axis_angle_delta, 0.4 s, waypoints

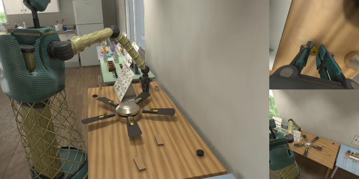R 752 -576 781, 0 0 -100, 79 -61 0, 24. Base. Camera -1208 -1509 1708, 81 44 -39, 46 -89 -4

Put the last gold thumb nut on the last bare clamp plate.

position: -1.8 -0.6 4.6; rotation: 0.01 -0.01 1.00 10.9; gripper: 1.4
base: 0.0 0.0 0.0
